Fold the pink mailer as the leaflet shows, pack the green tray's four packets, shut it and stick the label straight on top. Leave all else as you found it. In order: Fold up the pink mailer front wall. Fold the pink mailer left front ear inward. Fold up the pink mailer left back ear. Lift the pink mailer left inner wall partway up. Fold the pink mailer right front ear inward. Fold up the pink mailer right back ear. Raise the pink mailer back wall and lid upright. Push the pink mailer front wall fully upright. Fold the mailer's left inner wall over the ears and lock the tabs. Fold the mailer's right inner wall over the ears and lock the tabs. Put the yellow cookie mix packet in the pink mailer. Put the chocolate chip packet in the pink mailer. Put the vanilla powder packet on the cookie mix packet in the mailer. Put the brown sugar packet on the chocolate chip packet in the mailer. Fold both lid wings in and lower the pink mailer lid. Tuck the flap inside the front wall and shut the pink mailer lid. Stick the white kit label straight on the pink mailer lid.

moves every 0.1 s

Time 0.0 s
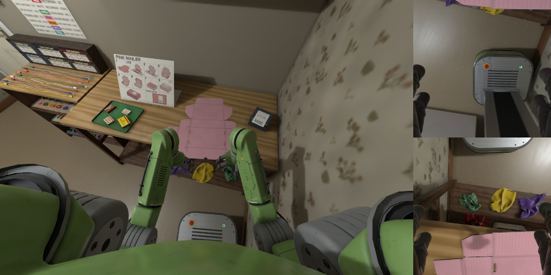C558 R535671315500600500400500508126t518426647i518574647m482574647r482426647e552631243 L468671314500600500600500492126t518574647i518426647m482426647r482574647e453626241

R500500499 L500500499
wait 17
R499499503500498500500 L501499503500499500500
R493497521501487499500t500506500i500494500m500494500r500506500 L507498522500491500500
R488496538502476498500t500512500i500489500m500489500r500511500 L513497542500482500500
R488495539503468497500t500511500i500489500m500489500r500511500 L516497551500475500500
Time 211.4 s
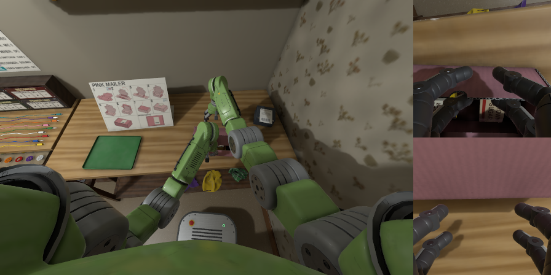C558 R517668385500600501400500506075t519454646i518545647m482546646r482454647e536606309 L505680340501598517400500507022t519519646i518481646m482481646r482519647e465633264

R502479466 L500501499506499500500
R501493463 L500502498511500500500
R500508474e502514482 L500502498513500500500e495506489
R500515489 L500502499513500499500
R500517497 L500501500509500499500m500499501
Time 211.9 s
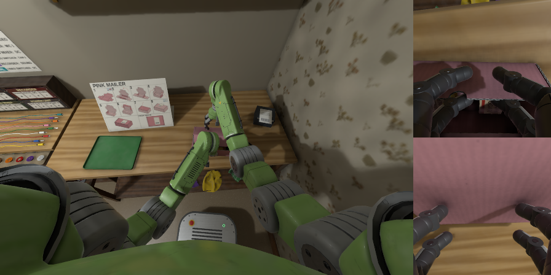C558 R518665373499600502400499506076t519454646i518546646m482546646r482454647e537618299 L505681341502594534400499506022t519519646i518481646m482482646r482518647e461637257

R500518497i500500501 Lr500501500
R500519496
R501520495
R501521494t500502501
R501519494 L501498501
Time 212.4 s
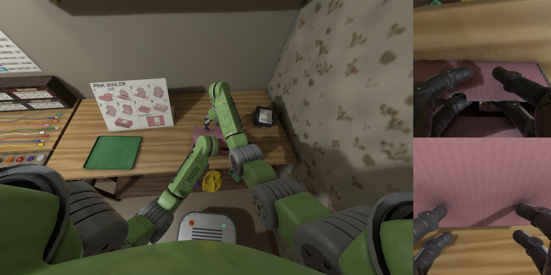C558 R518669374499600500400499506077t519453646i518546646m482546646r482454647e537617300 L505682341502593538400500506022t519519646i518481646m482481647r482519646e461638256

R501513496t500502501i500500502 L500493499
L500487495
R500505498 L500486493
R500506498 L500488493
R500507498 L499491492499500500500
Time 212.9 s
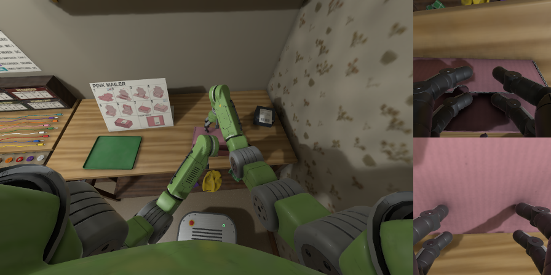C558 R518671373499600501400499506076t519454647i518546647m482546646r482454647e537619298 L505677339502593537400500506022t519519646i518481646m482481647r482520647e460637255

R501507498 L500493490498500500500
R501506499 L500493489498500500500
L499493487498500500500
R500502499t500499499 L500495491
R500502498i500499500 L500498496499500500500
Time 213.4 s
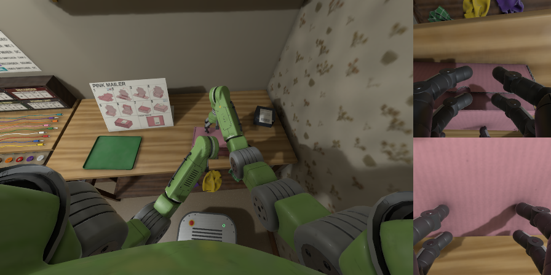C558 R518673372499600501400499506076t519455647i518547647m482546646r482454647e538619298 L505673333502594535400500506022t519519646i518481646m482481647r482519647e459636252

hold
hold
Ri500499500
hold
R500503498t500506500i500495500m500494500r500506500 L493496498499500500500t500495500i500505500m500506500r500495500
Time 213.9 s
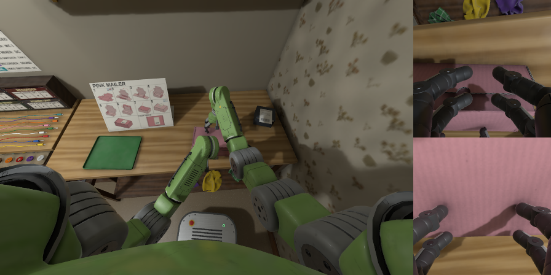C558 R518673372499600501400499506077t519454646i518546647m482546646r482454647e538619298 L505673333502594534400500506022t519519646i518481646m482481647r482519647e459636252

R500506498t500512500i500489500m500489500r500511500 L481489496498500501500
R500508498t500512500i500488500m500488500r500512500 L471484500496500501500t500495500m500506500r500495500
R501509499t500512500i500488500m500488500r500512500 L466483510494500500500t500495500i500505500m500506499r500495500
R501509499t500511500i500488500m500488500r500512500 L465484517494500500500t500495500i500505500m500506499r500495500
R502509499t500511500i500488500m500488500r500512500 L465484520494499501500t500495500i500505500m500506500r500495500
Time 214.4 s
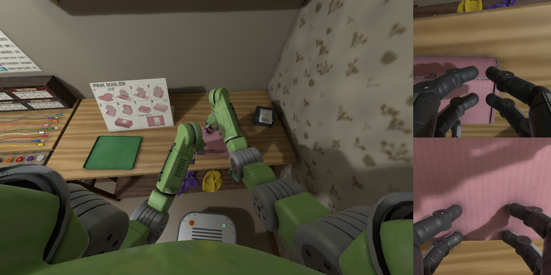C558 R518675373500600501400499506051t519470646i518538647m482531647r482467646e538620298 L490666336503596527400501507007t519511646i518488647m482489647r482513647e458633254

R501508499t500510500i500488500m500489500r500512500 L465485521493499502500t500495500i500505500m500505500r500495500
Rt500504500i500488500m500495500r500511500 L465484521493500501500t500495500i500505500m500505500r500495500
R502497498501500500500t500503500i500488500m500495500r500505500 L473488516495500501500t500496500i500505500m500504500r500495500
R505477496504500500500i500495500r500505500 L486494508t500497499i500505498m500505498r500495498
R516464494506499500500i500495500r500505500 Lt500487493i500519490m500520490r500480490
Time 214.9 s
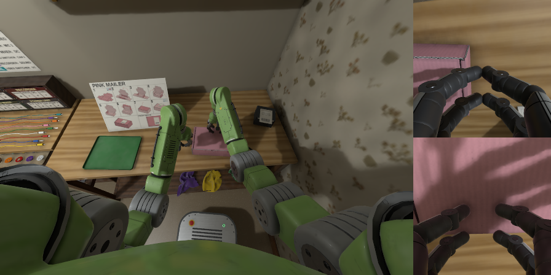C558 R520669371500600506400500507027t519480646i518523647m482521647r482476647e538621295 L475660344501598517400500506000t519506647i518493647m482494647r482507647e459627263

R533469488506499500500t500510497i500485495m500485495r500516495 L501498497t500492496i500512494m500513494r500488494
R546482483505500500500t500500501i500498500m500499500r500502500 L502498497500500500500t500496499i500505498m500506498r500494498
R551489483504500499500t500499501i500500501m500502501r500499501 Li500505498
R547493486506497495500 Lt500497499i500505498m500505498r500495498
R541494488511492489500t500498500m500504501r500498501 Lt500497498i500505498
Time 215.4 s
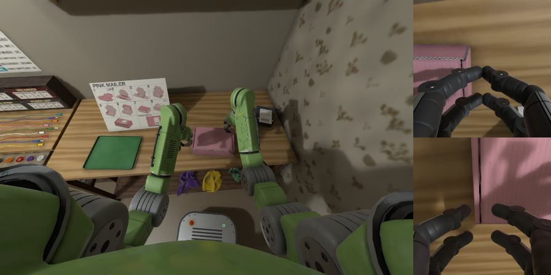C558 R542661365504598518400503503022t519481647i518519647m482519647r482480647e547628285 L475660345501598517400500506000t519505647i518493647m482495647r482507647e458627264

R529494489514487483500i500501500
R518494491517483479500
R508495494518481477500 Lr500495497
R503496495518481476500 L500499498m500505497
R501498496517481476500
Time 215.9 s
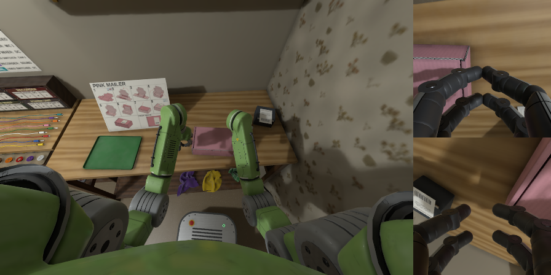C558 R550658363528581551412543479024t519480646i518520647m482520647r482480647e548638264 L476660345501598517400500506000t519506646i518493647m482495646r482507646e459627264

R500498498518481476500 Li500504498r500495498
R499498498518481476500 Lt500497498m500504498
R498498498518481476500 Lr500496498
R498499498518481477500
R498499498518480477500
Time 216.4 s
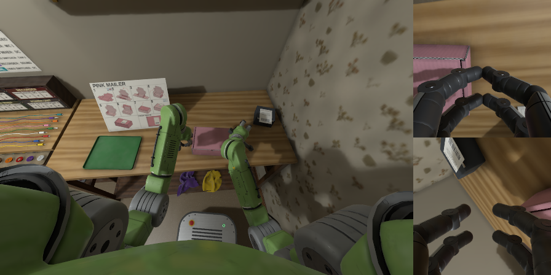C558 R550656363533547582448582474024t519480646i518520647m482520647r482480647e552644242 L476660345501598517400500506000t519506646i518493646m482495646r482507646e459627264

R498499498518480476500 Lt500498499
R499498498519480476500 Lm500504498
R499499498519480477500
R499499498519480477500
R498501498514484482500
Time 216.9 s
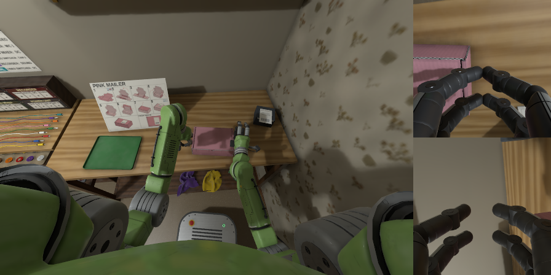C558 R549654363512507599495600493024t519480646i518520647m482520647r482480647e556645226 L475660345501598517400500506000t519506646i518493646m482495646r482507646e459627264

R498502498506492491500
hold
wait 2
Lm500503498
hold
R499500500 Lr500497498
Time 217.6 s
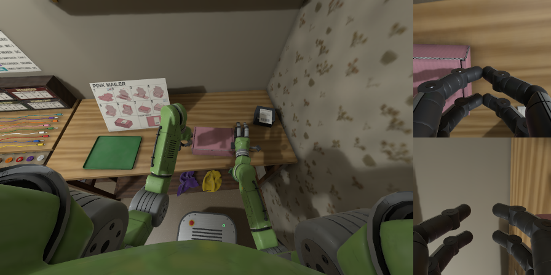C558 R548655363508504600499600496024t519480646i518520647m482520647r482480647e555646225 L476660345501598517400500506000t519506646i518493646m482494646r482507646e459627264

hold
hold
hold
B503498496
B514492485
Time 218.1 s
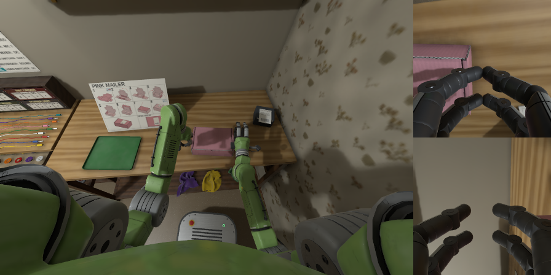C558 R548654364508504600499600496024t519480646i518520647m482520647r482480647e556646226 L476660345501598517400500506000t519506646i518493646m482494645r482507645e459627265

B527483471
R504503504500499500500 B538475459
R506505507 B543472453
B541473454
B534478463
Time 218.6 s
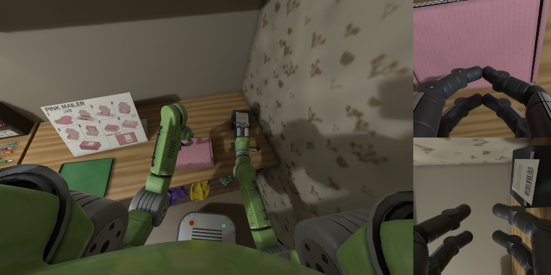C558 R548656362507504600499600496024t519480646i518520647m482520647r482480647e552645221 L475661344501599516400500506000t519506646i518493646m482494645r482507645e455627259

B521486477
hold
hold
hold
hold
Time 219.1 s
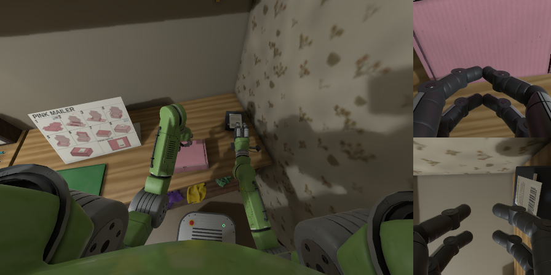C558 R548654364507503600500600497024t519480646i518520647m482520647r482480647e557646226 L476660345501598518400500506000t519506646i518493646m482494645r482507645e460627266

hold
Li500503499
hold
hold
Li500503498r500496499
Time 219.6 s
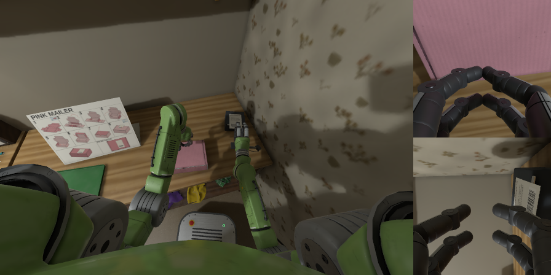C558 R548655363507504600499600496024t519480646i518520647m482520647r482480647e555646225 L475660345501599517400500506000t519506646i518493646m482494645r482507645e458627264

hold
R499501500
R500515502
R500531503
R499538504
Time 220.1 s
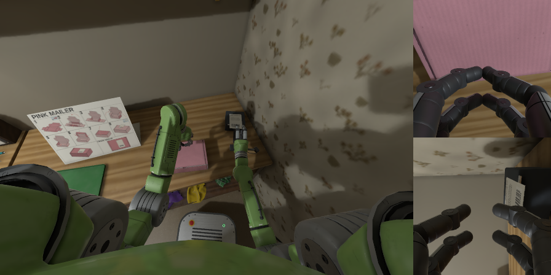C558 R548663364508503600500600497024t519480646i518520647m482520647r482480647e555646226 L475660345501598517400500506000t519506646i518493646m482494645r482507646e458627264

R498538505
R498535506
R499531507
R500519506
hold
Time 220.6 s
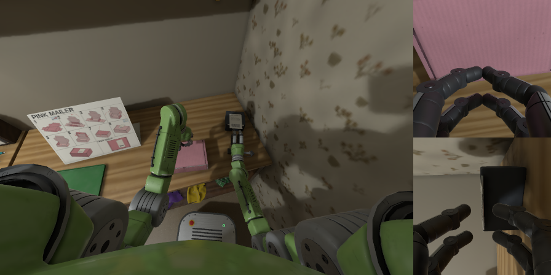C558 R547678368507503600500600497024t519480646i518520647m482520647r482480647e554648234 L476660345501598517400500506000t519506646i518493646m482494645r482507646e459627264

hold
R500499499
Re500507498 Le500504502
R501500505
R501500512
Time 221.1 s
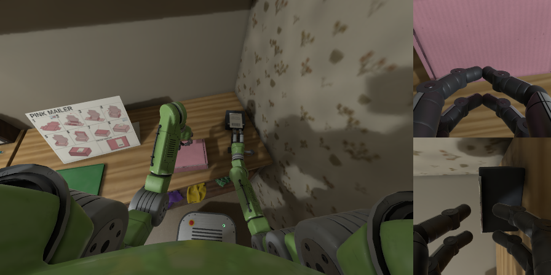C558 R548676370507503600500600497024t519480646i518520647m482520647r482480647e554648235 L476658345501598517400500506000t519506646i518493646m482494645r482507646e459626265

R501498516
R501499516
R502500516 Lr500497499
R502500515
R501499510 Li500504499
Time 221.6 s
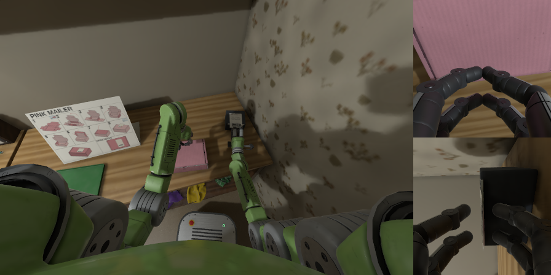C558 R549677378507503600500600497024t519480646i518520647m482520647r482480647e553648243 L476658345501598517400500506000t519506646i518493646m482494645r482507646e459626265

hold
R500499500
hold
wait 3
R501500499
hold
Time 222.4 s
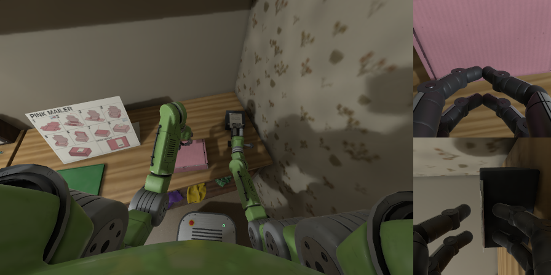C558 R549677379507503600500600497024t519480646i518520647m482520647r482480647e552648244 L476658345501598517400500506000t519506646i518493646m482494645r482507646e459626265

hold
hold
Rt500504500i500495500m500495500r500505500
Rt500505500
Ri500495500m500495500r500506500
Rt500505500i500494500m500495500r500506500
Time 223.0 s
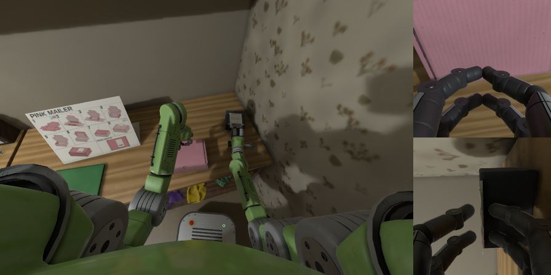C558 R549677379507503600500600497014t519485646i518515647m482515647r482485647e552648244 L476658345501598517400500506000t519506646i518493646m482494645r482507646e459626265

Rt500505500i500495500m500495500r500506500
Ri500494500m500495500r500506500
Rt500505500i500494500m500494500r500506500
Rt500505500i500494500m500494500r500506500
Ri500494500m500494500
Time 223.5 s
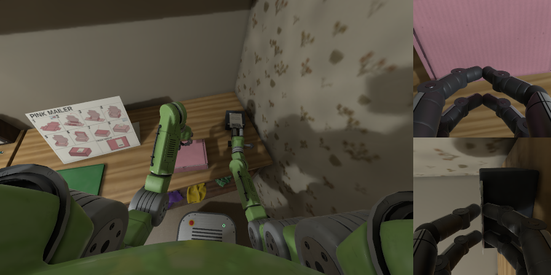C558 R549677379507503600500600497000t519492647i518507647m482508647r482493647e552648244 L476658345501598517400500506000t519506646i518493646m482494645r482507646e459626265

Rt500505500r500501499
Rt500509496i500486493m500486493r500515492
Rt500519488i500471481m500472481r500531480
Rt500528480i500460467m500461469r500542468
Ri500461469
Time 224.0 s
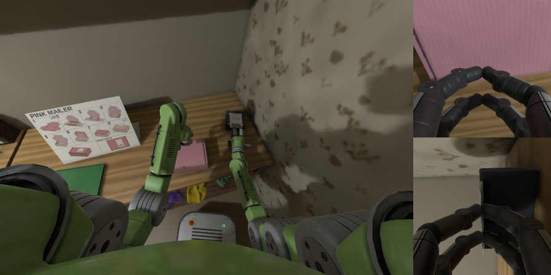C558 R549677379508503600499600497000t519495645i518504646m482505646r482495646e552648244 L476658345501599517400500506000t519506646i518493646m482494645r482507646e459626264

R500497498m500463471r500540470
R499491498i500462470
R500482497
R500474496
R495469494
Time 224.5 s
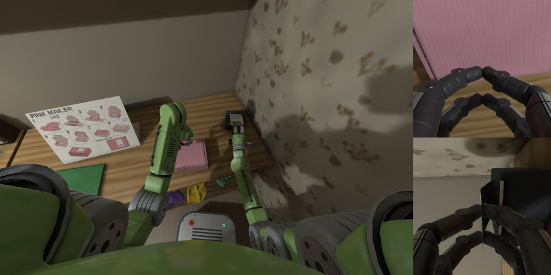C558 R549669378508504600500600496000t519495645i518504646m482505646r482495646e553648242 L476658345501598517400500506000t519506646i518493646m482494645r482507646e459626265

R484471488499500500500
R473478481498500500500
R463487475497500500500
R458492472496500500500
R457494472496500500500 Lt500498499m500504499
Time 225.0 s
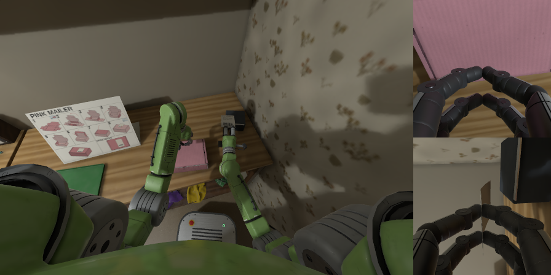C558 R531660367508509599499600491000t519495645i518504646m482505646r482495646e555647234 L476658345501598517400500506000t519506646i518493646m482494645r482507646e459626265

R458495472496500500500
R458496472496500500500
R458495472497500500500
R457495472497500500500 Li500503499
R464496476497500500500
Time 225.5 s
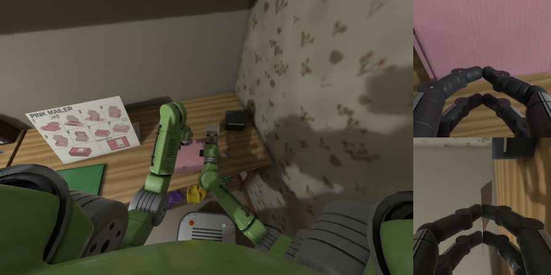C558 R509659352508516598499599484000t519495645i518504646m482505646r482495646e557646235 L476658345501599517400500506000t519506646i518493646m482494646r482507646e459626265

R480497487
hold
R500499500 Lr500496498
hold
B498500503
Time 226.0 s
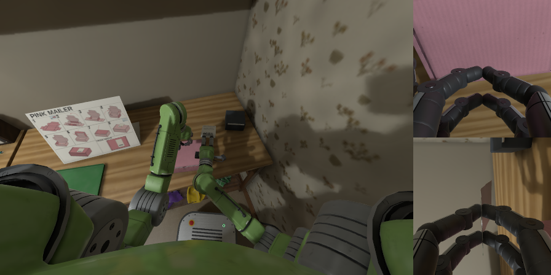C558 R506658350508517598499599483000t519495645i518504646m482505646r482495646e557646236 L476658345501599517400500506000t519506646i518493646m482494646r482507646e459626265

B487500515
B471499533
B456498549
B450497556
B453498553
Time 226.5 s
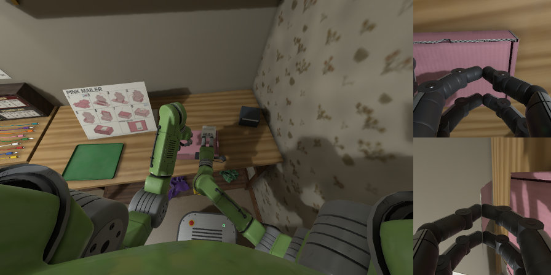C558 R506658350508517598499599483000t519495645i518504646m482505646r482495646e558646237 L476658344501598518400500506000t519506646i518493646m482494646r482507646e460626268

B463498542
B480499524
R504505509
hold
hold
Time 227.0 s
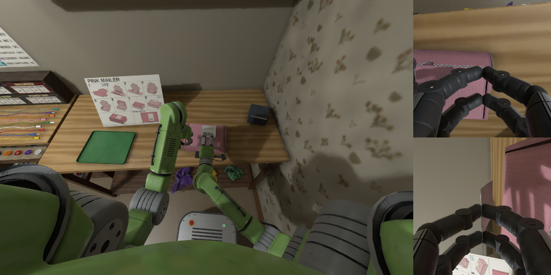C558 R506659351508517598499598483000t519495645i518504646m482505646r482495646e556646235 L475659345501599517400500506000t519506646i518493646m482494646r482507646e458626264

R499498497500499500500 Lr500497499
hold
hold
Lt500497499
hold
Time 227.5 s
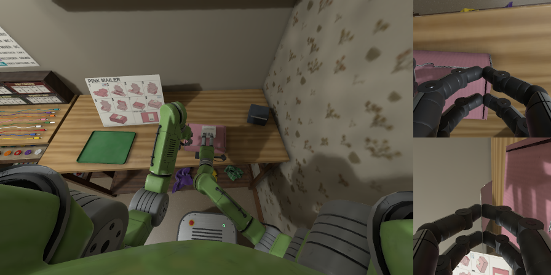C558 R506658351507517598499599483000t519495645i518504646m482505646r482495646e557646237 L476658345501598518400500506000t519506646i518493646m482495646r482508646e459626266

hold
Li500504498m500503498
R500501501499500500500 L501499501500503500500
R501506509497501501500 L504499510498516500500
R502512517494501501500 L508501521496529501500m500503499
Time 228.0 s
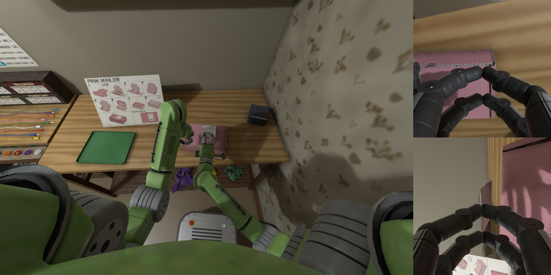C558 R506659353508519598498598481000t519495645i518504646m482505646r482495646e556646237 L476658347503599516401500516000t519506646i518493646m482494645r482508646e459625268

R502516515494500501500r500539471 L510502528495535501500
R501515506494500500500 L510502530495536501500
R501512499492500500500 L510501529495536501500t500498499
R500508495490500501500 L510500527495536501500
R500504495487500501500 L510500526496536501500
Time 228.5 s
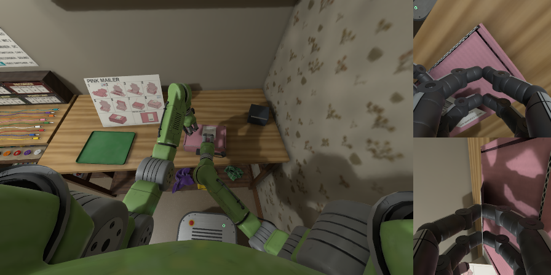C558 R507667355508535593497594465000t519495645i518504646m482505646r482495646e553646239 L482660363506600500436504577000t519506646i518493646m482494646r482507646e463615287

R500503497485500501500 L511500526496536501500
R500502499484500501500 L511501527496537501500
R500503500486500501500 L510501528496536501500
R500501500491500501500 L511501528496536500500
L514502524496533500500m500504499r500496499
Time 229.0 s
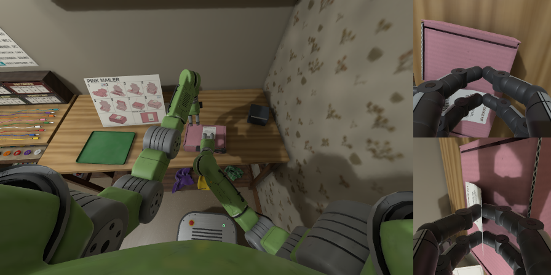C558 R507669355507555583495584445000t519495645i518504646m482505646r482495646e550645242 L488661377501599487497513599000t519506646i518493646m482494646r482507646e469601308

L526504510495520500500
R500499498e499499501 L538506495494507501500i500503499e523489518
Re499498501 L543508488493501501500m500504498r500496498e525492514
L540510489494500500500
L526516492496499500500
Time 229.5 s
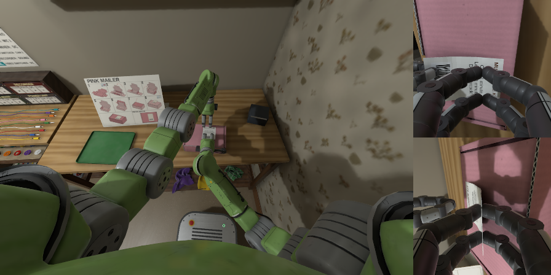C558 R506669354507555583495584445000t519495645i518504646m482505646r482495646e550645243 L506666375497597475509525596000t519506646i518493646m482495646r482507646e480592319

L512522494
L503520496
L500515498
L499512499e501491505
L499512497t500493496i500512494m500512494r500489494e500491504
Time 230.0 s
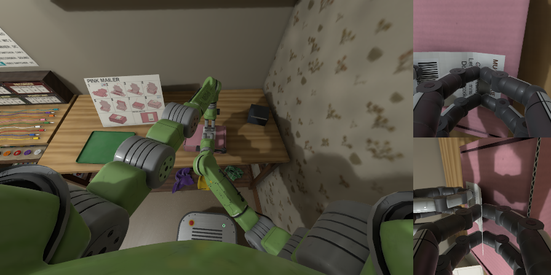C558 R507669355507555583495584446000t519495645i518505646m482505646r482495646e550645243 L509674375498597475508525597000t519503644i518491647m482493646r482505644e484590322

Ri500461469 L498511495t500484491i500529483m500528483r500475485e499498501
Lt500475484i500541469m500541469r500464473e498504499
L498510495499500500500
Li500541470m500541470r500465474
hold
Rt500519489i500470480m500472482r500529482
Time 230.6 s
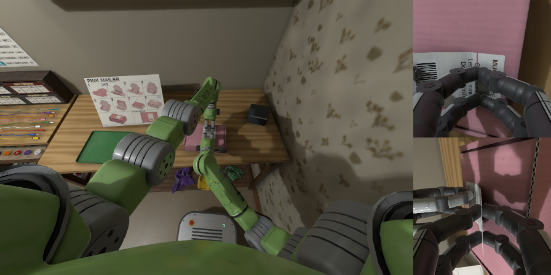C558 R507669355507555583495584446000t519495645i518505646m482505646r482495646e550645244 L509674375498597475508525596000t519501643i518492646m482493645r482502643e484588323

Rt500506497i500490496m500491496r500509496 Lr500465474
Rt500499500i500501500m500501500r500499500 Lt500476484
Rt500499500i500501500m500501500r500499500 Lt500475484i500542470m500542470r500464474
Rt500499500i500502500m500501500r500499500
Rt500498499i500502499m500501499r500499499
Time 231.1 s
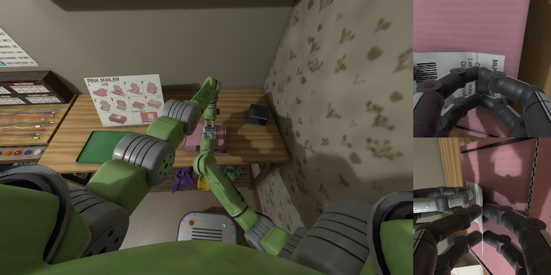C558 R507669355507555583495584446000t519493646i518507647m482507646r482492647e550645244 L509674375498597475508525596000t519501643i518492646m482493646r482502644e484588323

Rt500493500i500508500m500507500r500493500
Rt500492501i500511500m500510500r500490500
Rt500494501i500511500m500508500r500492500
Ri500508499m500504500r500496500
Ri500504499
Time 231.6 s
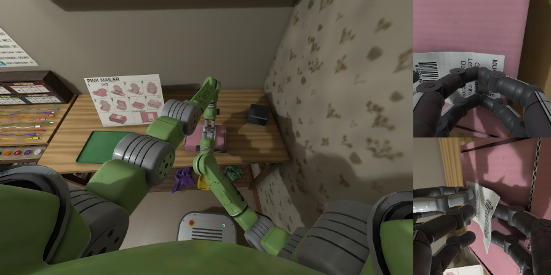C558 R506669355507555584495584446019t519485646i518519647m482516646r482484646e550645244 L509674375498597475508525596000t519501644i518492646m482493646r482502644e484588323

hold
hold
R501500500494500501500i500499500
R501500501487500501500i500498500
R500500502484500501500i500497500
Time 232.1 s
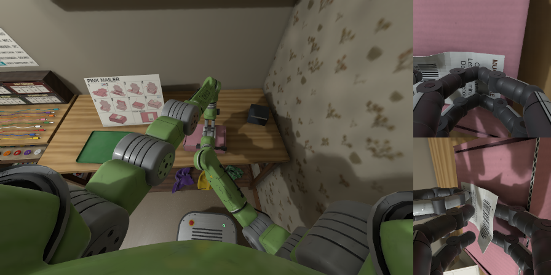C558 R507669355506564577494577436018t519485646i518519646m482516646r482484646e548644246 L509674375498597475508525596000t519501644i518492646m482493646r482502644e484588323

R500500503484500501500t500499500
R500500503484500501500i500498500
R500501503483500501500i500498500
R500501502483500501500
R500501501485500501500
